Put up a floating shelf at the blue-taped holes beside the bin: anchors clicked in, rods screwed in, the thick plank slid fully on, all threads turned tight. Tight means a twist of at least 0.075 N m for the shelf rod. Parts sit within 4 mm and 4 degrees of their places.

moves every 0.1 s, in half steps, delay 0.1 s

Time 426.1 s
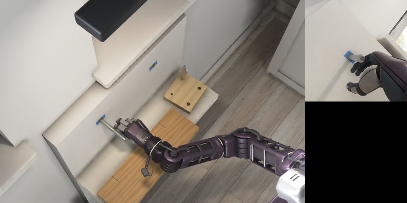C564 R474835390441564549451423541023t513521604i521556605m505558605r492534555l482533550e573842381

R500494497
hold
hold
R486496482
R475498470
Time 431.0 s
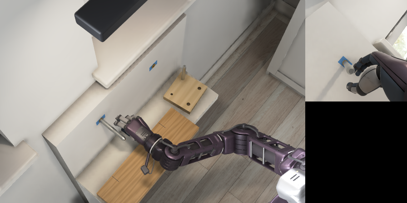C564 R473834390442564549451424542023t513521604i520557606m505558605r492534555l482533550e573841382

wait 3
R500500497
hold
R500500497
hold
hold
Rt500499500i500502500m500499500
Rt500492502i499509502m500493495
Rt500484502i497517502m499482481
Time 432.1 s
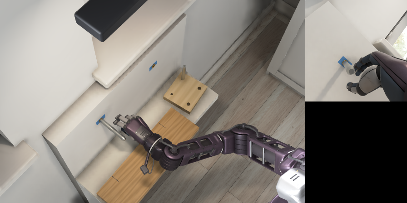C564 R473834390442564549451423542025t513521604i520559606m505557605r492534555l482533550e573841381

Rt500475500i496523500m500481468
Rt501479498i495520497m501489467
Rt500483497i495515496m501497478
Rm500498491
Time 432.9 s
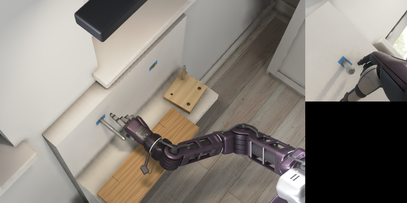C564 R473834390442564549451423542060t513490603i513589604m505537563r492534555l482533550e573841381

R505498494509500511500i500483502
R508500489514500518500t500514501i500484501
R511498488521500522500t500511500i500487500
R512500487523500526500t500512500i500488500
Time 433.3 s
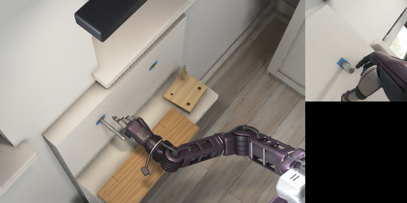C564 R474833389436556553458417536039t513503605i513572605m505537563r492534555l482533550e575844380

R512500487524500528500t500512500i500488500
R512500484524500528500t500510500i500488500e513514489
R512500484526500529500t500509500i500495500e509510491
R511500485525500530500t500506500i500497500e505508494
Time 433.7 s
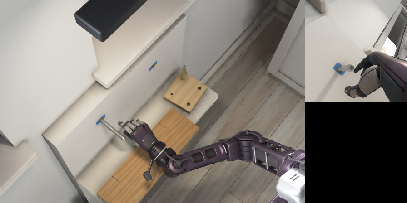C564 R476832387428534561474406522019t513516605i513558605m505537563r492534555l482533550e578847378

R509500484523500529500t500503499i500494499m500500499e499506492
R501498481523500526500t500504500i500498500
R495498476522500524500t500504499i500496499
R486500472516500519500t501510498i501493498m500500498r500500498l501501498
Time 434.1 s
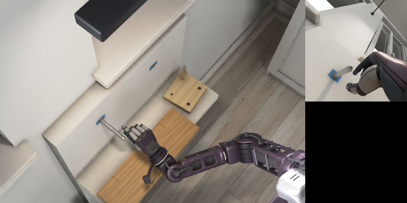C564 R477832385424510564492401507011t513521604i513554605m505537562r492534555l482533550e577848376

R481500471511500513500t500502500i500498500m500500501r500499500l501500500
R485500479505500506500t500505499i500495499m500500499r500500499l500500499
Rt499497501i499505501m500500501r500500501l500500501
R498500496i499505501
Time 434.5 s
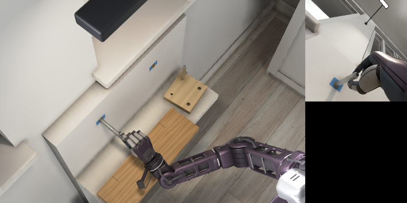C564 R475832380424500565500400500005t513527604i513551605m505537561r492534555l482533549e573848373

Rm500500501
Ri500502500
Rt500505500i501494500
Rt500505500
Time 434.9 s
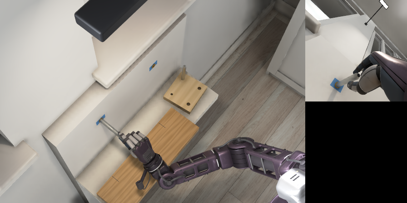C564 R474832380424500565500400500008t513525604i513555605m505537562r492534555l482533550e573848372

Ri500495500
hold
Rt501505499i501493498
Rt501510497i502488496m500500497r500500498l500500498
Rt502515495i503484494
Rt501514495r500500497l501500498
Rt501515495i502484494m500500497l501500498
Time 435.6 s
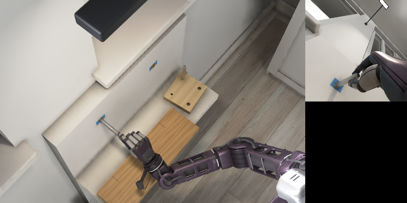C564 R475832380424500565500400500002t513529604i514550605m505537559r492534553l482533548e573848373

Rr500500498
Rm500500497r500500498l500500498
Rr500500498l500500498
hold
Rm500500498r500500498l500500498
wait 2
Rm500500498r500501498l500501499
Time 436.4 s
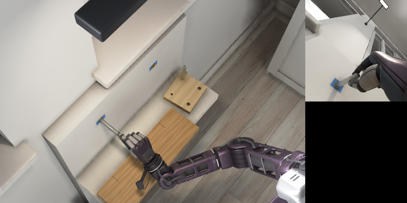C564 R474832380424500565500400500002t512529604i513550605m505537554r492534548l482534544e573848373

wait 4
Rm500501499r499501499l500501499
hold
hold
Rt501508497i501492497m500499501r500499501l500499501
Rt500496500i500504500m500499502r501499502l500499502
Rt498495500i501505500m500499503r501499503
Rt495497500i505503500m500500503l501500502
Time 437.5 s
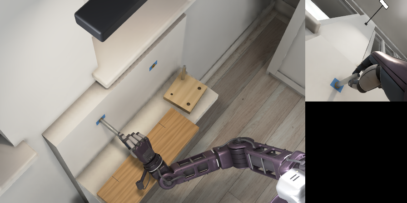C564 R474832380424500565500400500006t512526604i513553605m505537554r492534549l481534544e573848373

Rt491501500i508499500r500500502
Rt490504500i509496500m500500502l501500502
Rt494506500i506494500r500500501
Rt501509500i500492499r500500501
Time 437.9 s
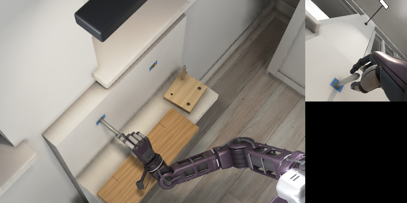C564 R475832380424500565500400500003t502528604i523551606m505537557r492534551l482534546e573848373

Rt509513498i495487496m500500501
Rt512515497i494485495r500500501
Rt513509498i495489496l500499501
hold
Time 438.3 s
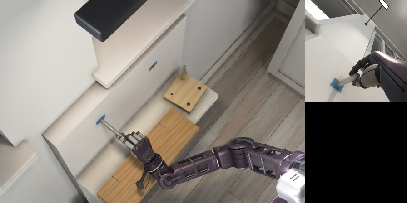C564 R474831380424500565500400500000t505535604i520546606m505537558r492534552l482534547e573848373

Rt512508497m500500501
Rt512510496i498489495
Rt513511495i498488494
Rt513512495i498487494
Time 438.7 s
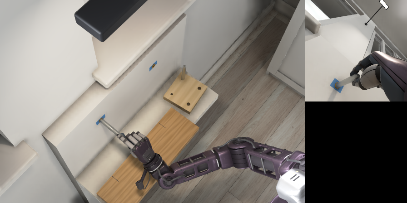C564 R474831380424500564500400500000t505533603i518547605m505537559r492534552l482533547e573848373

Rr500500501
Rt513513495
hold
Rt510496501i497503500
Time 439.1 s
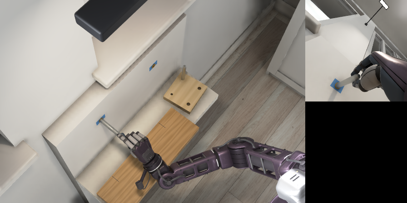C564 R474831380423500564500400500000t503532603i516547605m505537559r492534553l482533547e572848373

Rt510493501i497506500
Rt509493501i497507500
Rt502496501i502503500
Rt494500500i507500500
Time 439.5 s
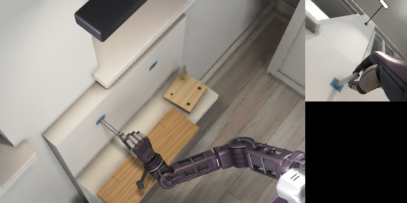C564 R475832380424500565500400500008t512525604i513554605m505537559r492534553l482533547e573848373

Rt490504500i510496500
Rt490506500i509495500
Rt497507500i503493499
Rt506511499i497489498
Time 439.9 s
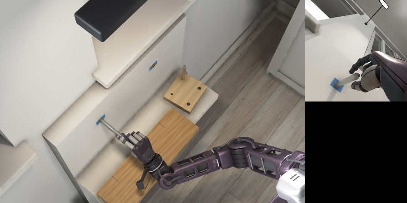C564 R475832380424500565500400500001t502530605i524549605m505537559r492534553l482533547e573848373

Rt512514497i494485495
Rt513509498i494489496
Ri495490496
Rt513509497
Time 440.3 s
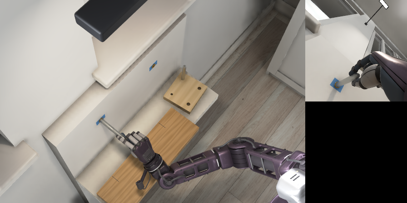C564 R474832380424500564500400500000t504532604i519546605m505537559r492534553l482533547e573848372

Rt513511496
Rt513513496i497489495
Rt513514495i497488494
Ri498487494
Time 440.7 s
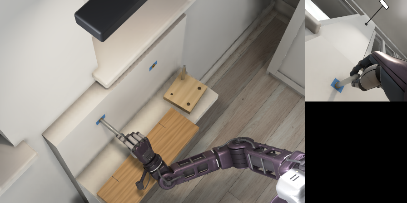C564 R474832380423500564500400500000t505531604i517548606m505537559r492534553l482533547e573848372

Rt513515494i499486494
hold
Rt509514495
Rt509508498i499493497
Rt510498500i498503499
Rt510494501i498507500
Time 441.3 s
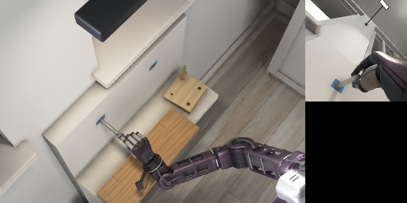C564 R474831380423500564500400500000t503530603i515548605m505537559r492534553l482533547e572848373

hold
Rt503497500
hold
Rt499499500
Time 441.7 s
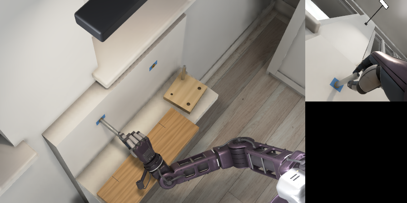C564 R475832380424500565500400500008t513525604i513554605m505537559r492534553l482533547e573848373

Rt500500501
Rm500500502r500500502l500500501
Rr499500502
Rl500500501
Rt500498500i500503501m500500502l500500501
Rt500489501i500511502m499501513
Rt500477501i502520502m498514533
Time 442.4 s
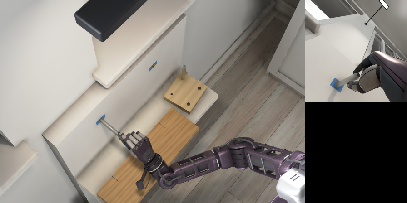C564 R475832380424500565500400500013t513522605i513558606m505537564r491534555l482533549e573848373

Rt500472499i505527499m497539541r500500501l500500501
Rt500478498m499545530
Rt500484497i505514497m501541515
Ri503508498m502521502
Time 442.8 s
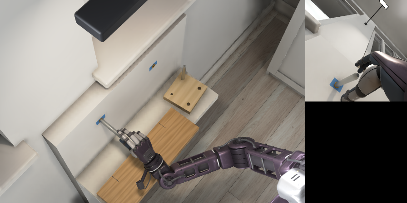C564 R475832380424500565500400500076t513494604i518585605m503579606r491534556l482533550e573848373

Rm502510500
hold
Rt500502501i500497501m501499500
R511500488t500511501i500488501m500489499
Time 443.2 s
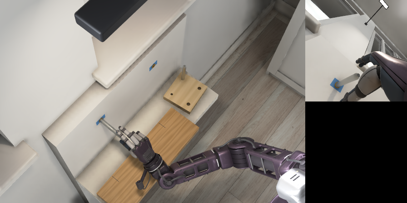C564 R475832380424500565500400500081t513490603i520589604m505589606r491534556l482533550e573848373

R526500477
R547500487495502496500t500511501i500488500m500489500e547522497
R562504513487504491500i500489499m500488500e567528499
R568506549482508484500t500506499i500488500m500488500
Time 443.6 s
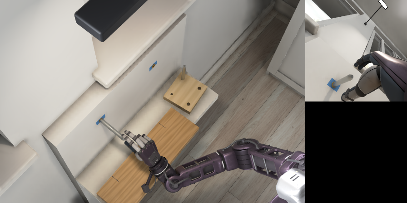C564 R482832379425505565497400504059t513503605i520573605m505575605r491534556l482533550e580851372

R569508575477510481500t500508499i500488500m500488500
R564508589474512478500t500509499i500489500m500488500
R562508592472512477500t500510500i500495500m500495500
R562508592473512476500t500511500i500496500m500495500e562482540
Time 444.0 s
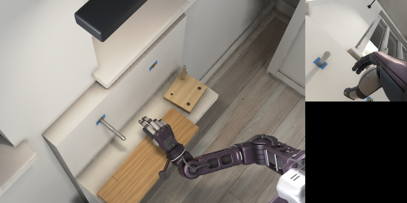C564 R495835395431527568484404522036t513512604i520560605m505560605r491534556l482533550e595852378

R562508592473512476500t500503500m500498500e560472546
R563508593472512477500i500499500m500499500e558466547
R561508593472512477500t500501500i500499500m500499500e555462547
R561510593474512478500t501508499i500497499m500497499r500500499l501500499e552456548
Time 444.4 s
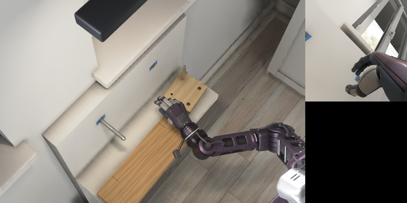C564 R508837414442549565472413540030t513516604i520559605m505559605r491534556l482533550e607846387

R561508593474512478500t500502500i501500500m500499500r500499500l501500500e550448546
R562508595472512477500t500505499i500497500m500497499r500500499e549444545
R562508592473512476500t499500501i500501501m500501501r500500501l500500501e545440543
R559510592473512476500
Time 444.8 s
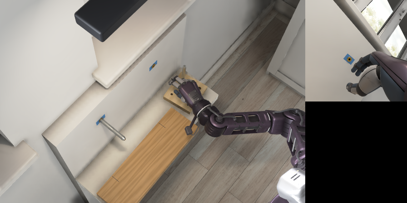C564 R521840432456568559463427557022t513521604i520556605m505556605r491534555l482533550e616835396

R557512591470512476500
R545516584469512478500i500501500m500501500
R529522573468512477500
R513528561466510478500r500500499
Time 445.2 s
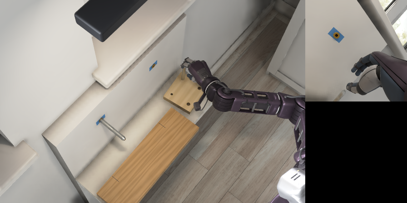C564 R530844449472584546458446573025t512521605i520558606m505558605r491534556l482533550e619826401

R500532552465510480500
R491534543469510482500
R486534537470510483500e445482514
R486528527475508487500e453480513
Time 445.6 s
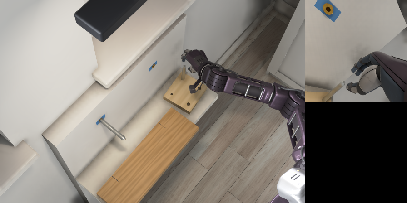C564 R530851458486595528458469585025t512521605i520558606m505558605r491534555l482533550e610823404

R487520518483506490500
R493510507489502495500
hold
R501500498
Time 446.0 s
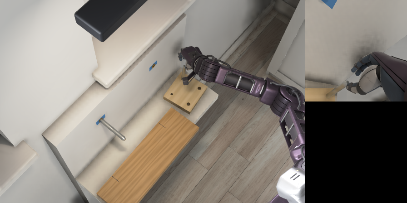C564 R528854460491598519459479589025t512521605i520558606m505558605r491534555l482533550e605821406

hold
hold
R500510497494500495500
R498524499487500493500
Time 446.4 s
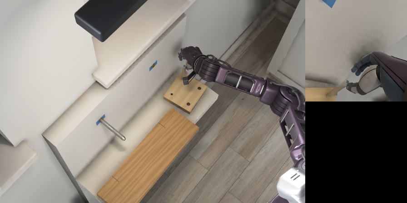C564 R528854460492598518459480589025t512521605i520558606m505558605r491534555l482533550e605821405

R498536499486500492500
R498540499487500493500
R498542499489500495500
R498542499491500496500
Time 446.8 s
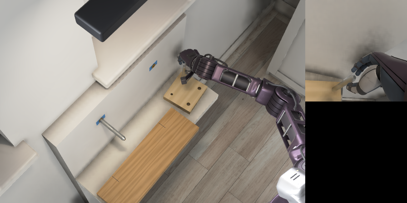C564 R528862460496600509458490590025t512521605i520558606m505558605r491534555l482533550e601822405

R501544498491500496500
R501542498491500496500
R500540500491500496500
R498534499492502497500
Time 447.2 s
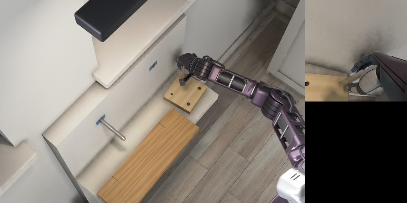C564 R528871460499600502458498591025t512521605i520558606m505558605r491534555l482533550e597824404

R498522499
R501506498498500499500
hold
hold
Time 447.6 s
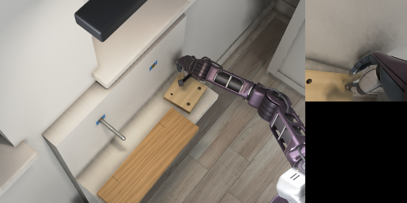C564 R528874460500600500458500591025t512521605i520558606m505558605r491534555l482533550e596825403

R500498497
hold
Rt500507500i500494500m500494500
Rm500490500
Rt500507500i500494500m500495500
Rt500506500i500494500m500494500
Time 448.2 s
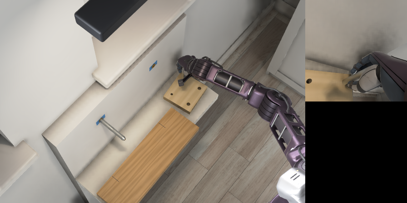C564 R528874460500600500458500591012t512527605i520553606m505551606r491534555l482533550e596825403

Rt501507498i500496499m500498499
Rt501512496i499494498m500495498r500500498l500500498
Rt501515494i499494497m500494496l501500498
Rm499493497r500500497
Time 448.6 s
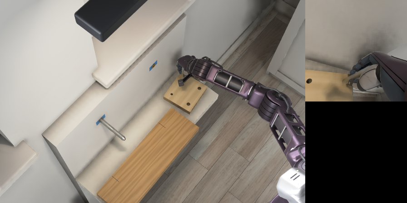C564 R528874460500600500458500591007t513531604i520550605m506550605r491534554l482533549e596825403

Rt501513495i499493498m499493497l501500498
Rr500500498
Rr500500498l500500498
hold
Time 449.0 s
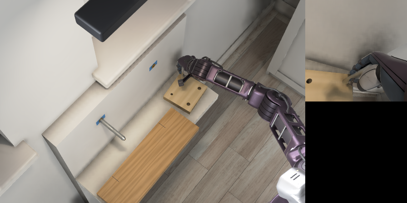C564 R528874460500600500458500591006t513531604i520549605m505550605r492534551l482533546e596825403

Ri498493497r500500498l500500498
hold
R500496497t501510496i499494498m500494497r500500498l500501498
Rt501508498i499496499m500495498r500501498
hold
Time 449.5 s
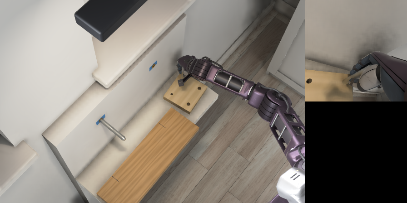C564 R528874460500600500458500591006t512531604i520549605m505550605r492534549l482534544e596825403

R501496498t501509497l500501499
Ri499495498r500501499
hold
R500486497
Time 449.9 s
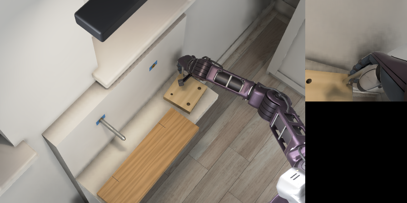C564 R528874460500600500458500591007t513530604i520550605m505550605r492535548l482535543e596825403

R500468497
R502446494506498502500
R507432487513496507500
R514428481519492511500
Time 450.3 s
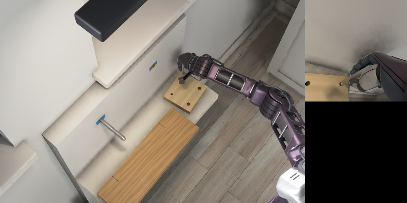C564 R528865459498600503457496590007t513530604i520549605m505549605r492535548l482535543e599823404

R519434474527490514500t500511496i499494498m500494497r500501499e572490506
R520442470531488518500t501513496e578492502
R518446469533486519500i499493498m500493497
R513452468532486521500
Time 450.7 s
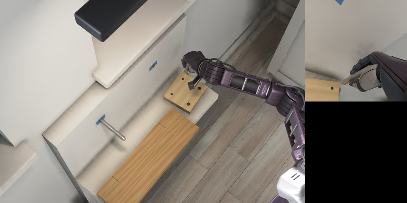C564 R532854455486597522452474584006t512531604i520549605m505549605r492536547l482535543e614821405

R511454468532488521500t501513495
R505460466532488521500
R502464467531488522500
R495470466531488525500
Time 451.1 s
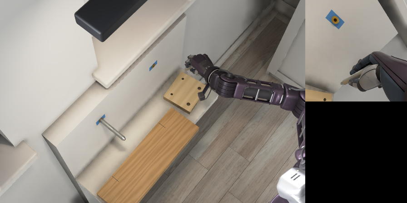C564 R532845450471587540451450572006t512530604i520549605m505549605r492536547l482535543e624822402

R491474469531490525500
R486478468531490525500
R483482468528490526500
R480484466530490527500e504542471
